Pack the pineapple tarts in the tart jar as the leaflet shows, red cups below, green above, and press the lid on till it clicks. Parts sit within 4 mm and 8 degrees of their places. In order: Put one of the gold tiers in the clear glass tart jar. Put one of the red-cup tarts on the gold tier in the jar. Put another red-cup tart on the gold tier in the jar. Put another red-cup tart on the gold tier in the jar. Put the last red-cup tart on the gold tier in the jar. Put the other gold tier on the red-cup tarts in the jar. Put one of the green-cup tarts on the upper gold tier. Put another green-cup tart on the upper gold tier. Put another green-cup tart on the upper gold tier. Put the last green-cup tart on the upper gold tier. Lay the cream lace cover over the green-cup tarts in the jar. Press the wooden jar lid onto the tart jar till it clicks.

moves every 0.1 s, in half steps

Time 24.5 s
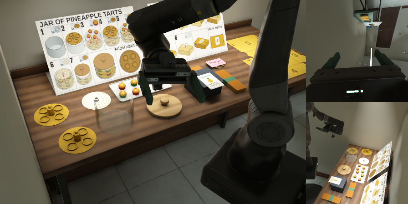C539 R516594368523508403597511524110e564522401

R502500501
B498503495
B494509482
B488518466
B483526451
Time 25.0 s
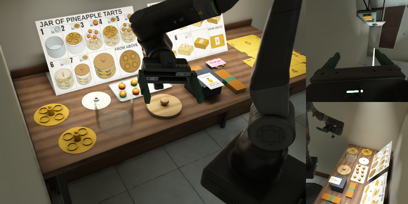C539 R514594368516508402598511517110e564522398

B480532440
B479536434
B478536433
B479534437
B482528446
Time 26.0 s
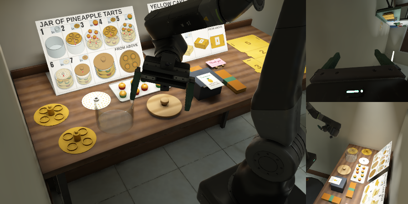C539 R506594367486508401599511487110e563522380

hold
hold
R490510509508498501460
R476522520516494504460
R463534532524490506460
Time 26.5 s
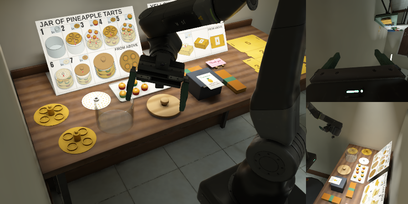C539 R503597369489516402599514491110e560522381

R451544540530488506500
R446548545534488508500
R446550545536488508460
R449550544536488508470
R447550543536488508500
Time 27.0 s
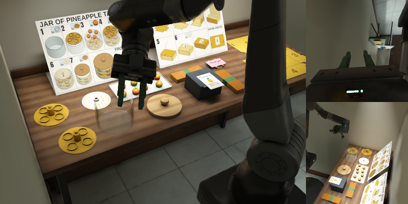C539 R488611382498545411598520509040e548526386

R447550543536488507500
R449550544536488507500
R450550542536488508500
R450550542536486508500
R450550542536486508500
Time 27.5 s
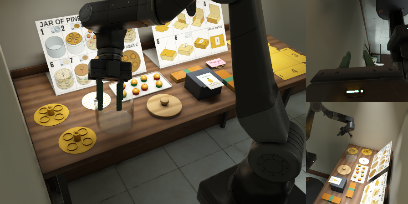C539 R473625393505571430594521528040e536532388

R450552542534488508500
R450552542534488508500
R450552542536488508500
R452552543537488509500
R453552541536488508500
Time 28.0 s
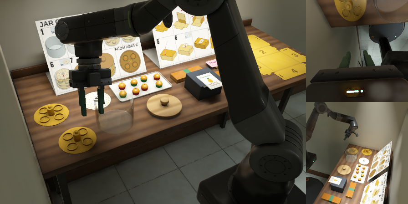C539 R459639405506590457588516545040e525538388

R453554541536486508500
R453556541536486508500
R455556540536488508500
R458558539536488508500
R462558534534488508500
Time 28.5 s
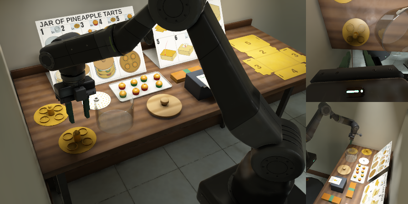C539 R446655416503599488581505559040e514545386

R468556530529490508500
R479544519519494506500
R492530510509498504500
R500516504
R502504501502500501500
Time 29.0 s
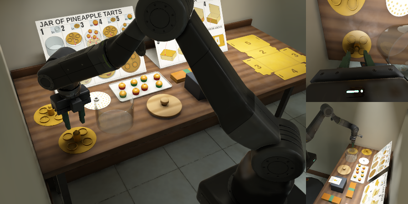C539 R441664420500600500578500563040e507550385

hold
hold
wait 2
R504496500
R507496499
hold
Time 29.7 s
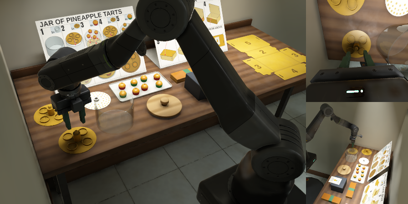C539 R442664420500600500578500563040e508550385

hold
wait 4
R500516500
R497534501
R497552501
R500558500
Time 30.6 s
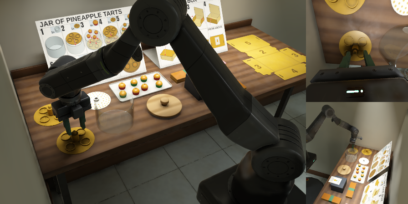C539 R441672420500600500578500563040e504553386

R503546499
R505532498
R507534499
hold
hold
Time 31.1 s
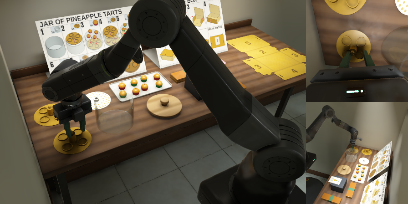C539 R440674420497600500578503563040e503555387

hold
hold
hold
R507512499
R505492498
R497464497502498494500
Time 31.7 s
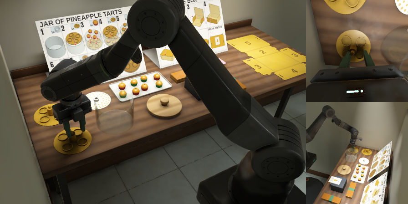C539 R440673420499600499578501563040e503555387

R486442496502496496500
R486460496
R488492497
R493504497
R499502497
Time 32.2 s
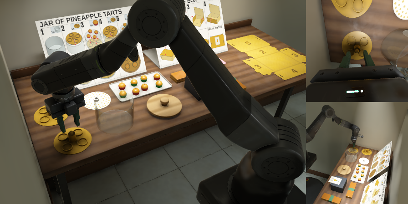C539 R436667419500600500577500564040e504554385

hold
hold
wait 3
R503512499
R503528499
R503540499
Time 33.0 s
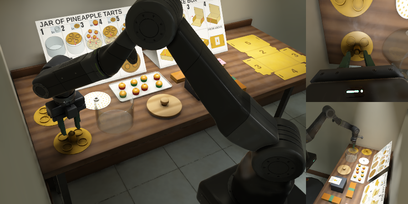C539 R437671419500600500577500564040e502555386

R503542499
R503534499
R502522501501500503500
hold
R503502499
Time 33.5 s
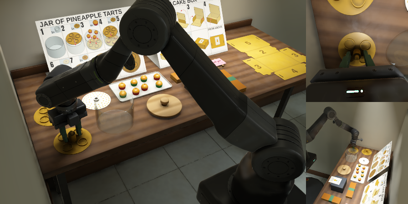C539 R437678419500600500577500564040e499559386

R503498499
hold
R503498499500500500480
hold
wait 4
R502494501500500500496
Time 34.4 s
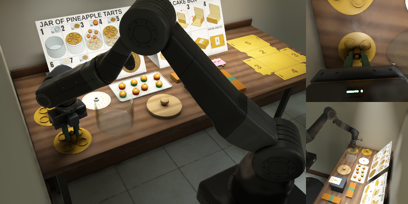C539 R437678419500600500577500564023e499559386

R502478501
R503456499
R506430500
R509410504
R519402512
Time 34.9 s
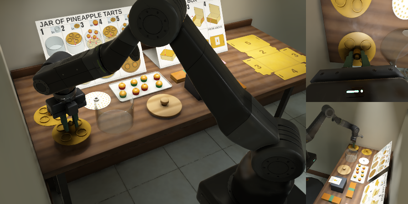C539 R437664420499600500577500564023e505552385

R529406519
R542416529
R555430538
R569450548
R577470554
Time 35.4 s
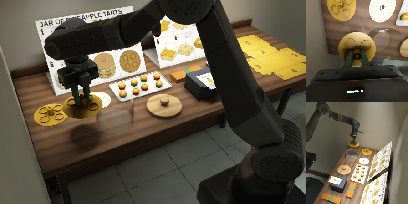C539 R450644429499600500577500564023e520541387

R580492557
R578510557
R570526551
R558534542
R539530525
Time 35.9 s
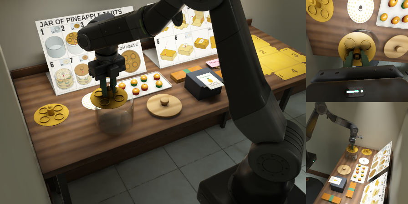C539 R468648443500600500577500564023e528537394

R521522511
R509512504
hold
hold
hold
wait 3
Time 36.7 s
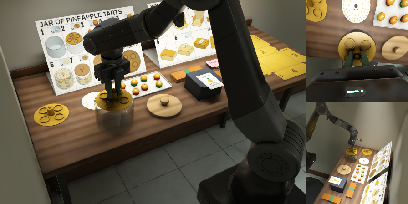C539 R471651445500600500577500564023e527538395

R503518497
R503540497
R502568496
R501582498
R503582499
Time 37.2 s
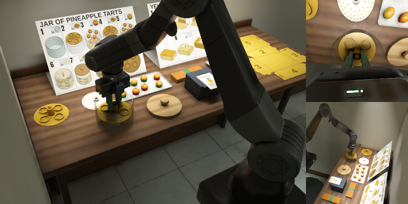C539 R471667444500600500577500564023e521543398

R503566499501500503500
R503546499
R503528499
R503512499
hold
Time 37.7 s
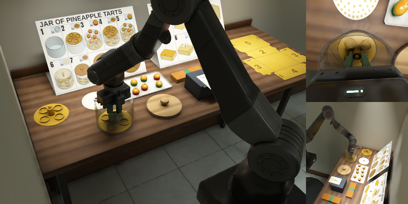C539 R471677444499600500577500564023e516548401

hold
hold
R502498501500500500517
hold
hold
hold
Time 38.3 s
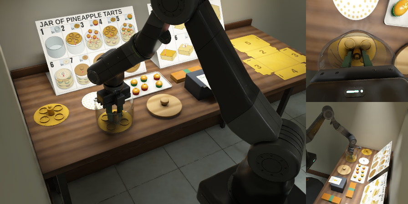C539 R471677444499600500577500564040e516549401

hold
hold
R503486499
R503462499
R503434499
R502408501
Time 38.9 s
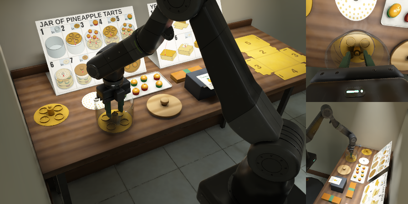C539 R471669444499600500577500564040e519545399

R508408512500494500500
R518426536500482500500
R524454556500472500500
R531476571500466500500
R533492577500462500500
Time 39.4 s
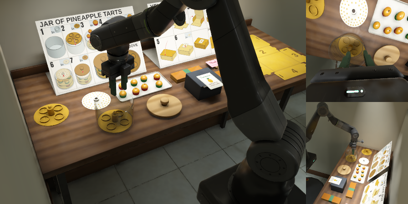C539 R475653455499600500564500577040e528540401

R535504577500462500500
R533512577501462498500
R534518575501462498500
R533528572500462500500
R532536570502462501500
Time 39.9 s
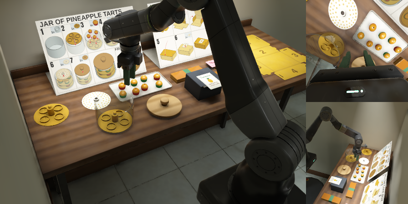C539 R484657476500600499532501595040e528546414

R526544563502462501500
R520550550500464500500
R514548534500474500500
R510538517503486499500
R505524504
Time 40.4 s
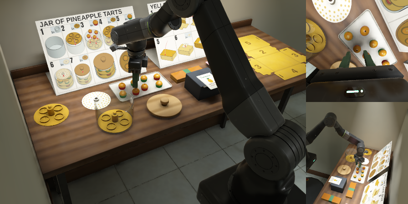C539 R488669488500600499506501600040e526555424

R503510499
hold
hold
R501498498
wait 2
R499498497
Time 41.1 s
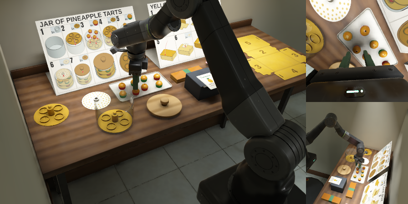C539 R488671488500600500506500600040e525555425

hold
hold
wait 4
R503518499
R503534499
R503536499
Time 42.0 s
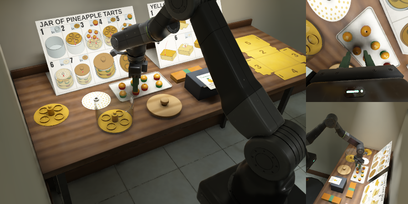C539 R488675488500600500506500600040e524557426

R501526498
R501514498
hold
hold
R503498499
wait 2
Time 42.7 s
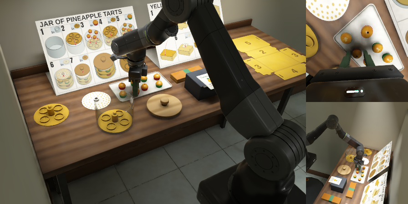C539 R488678488500600500506500600040e523559427

hold
hold
hold
R502498501499500502492
hold
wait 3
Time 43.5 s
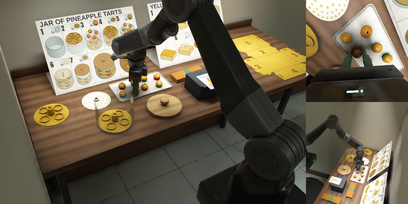C539 R488678488500600500506500600032e523559427

hold
hold
hold
R503500499500500500497
hold
R501498498
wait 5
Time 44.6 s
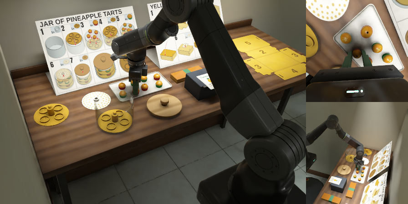C539 R488678488500600500506500600030e523559427

R503476499
R502452494
R499430476500502500500
R496432464500506500500
R497460475
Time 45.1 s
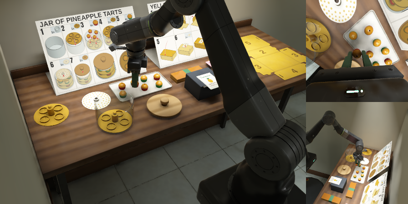C539 R487665483499600500508500600029e527551421

hold
hold
hold
R502494496
R500480489500502500500
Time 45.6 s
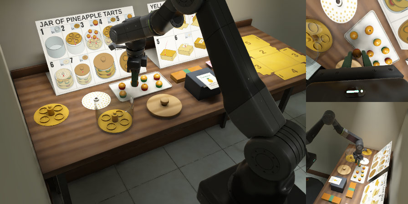C539 R487664483500600500508500600029e527551420

R497464477500506500500
R494450452500508500500
R490444426500510500500
R487448412500512500500
R485456407500512500500
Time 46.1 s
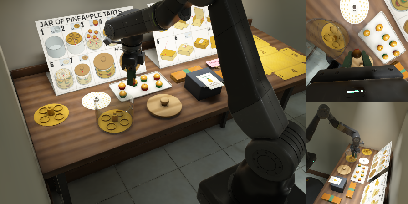C539 R484652466500600500517500598029e531541408

R484466404500512500500
R485476402500512500500
R486492409498510499500
R489508422498508499500
R493520449500506500500
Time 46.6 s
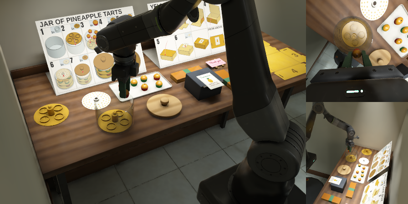C539 R480649443500600500527500596029e534534394

R499522476
R501512492
hold
R503498499
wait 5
R502518501
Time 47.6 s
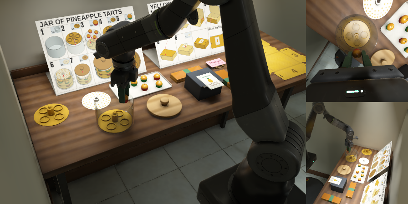C539 R480652441500600500527500596029e533534393

R501542503
R501568503
R502584501
R503582499
R503568499
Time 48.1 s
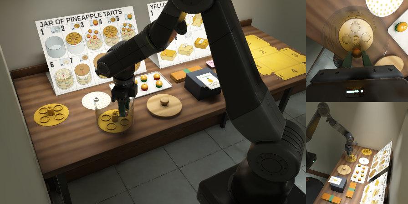C539 R480670442500600500527500596029e523542398

R503546499
R503528499
R503512499
hold
hold
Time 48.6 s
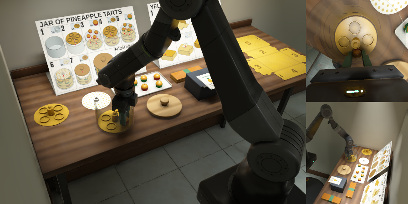C539 R480677442500600500527500596029e519545401

R503498499498500499511
hold
hold
hold
R503494499
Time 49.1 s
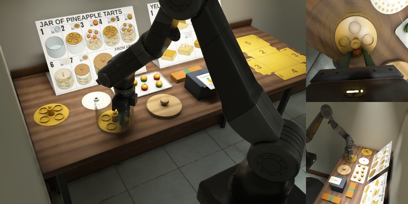C539 R480677442500600499527500596040e519546401

R503478499
R503454499
R502426501
R502410505
R500414522
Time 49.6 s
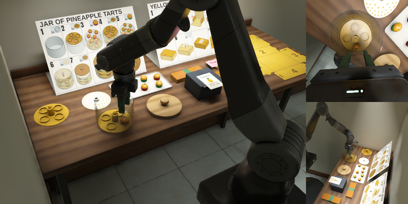C539 R480661443500600500527500596040e527539397

R497430544
R493456573
R490478591
R489496599
R490506600
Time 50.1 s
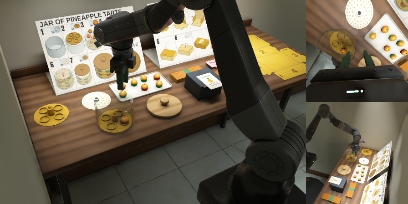C539 R477653465501600499527501596040e528542405

R490514600
R491522598
R491532594
R491542589
R492552575
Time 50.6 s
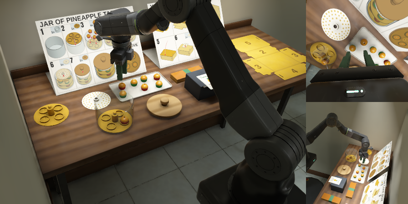C539 R474662490501600499527501596040e521557422

R496556557501502503500
R498546532
R499530513502500501500
R501512503
hold
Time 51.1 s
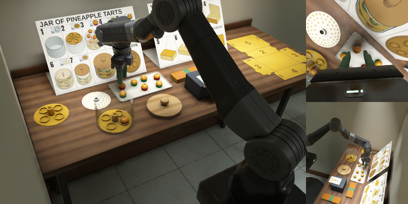C539 R473671497500600499528501596040e517567429

hold
R501500498
hold
hold
hold
R501498498
hold
R501498498
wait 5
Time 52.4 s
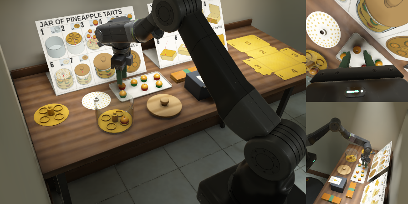C539 R473671497500600500528500596040e517567429

R501516498
R501532498
R500536500
R502526501
R503514499
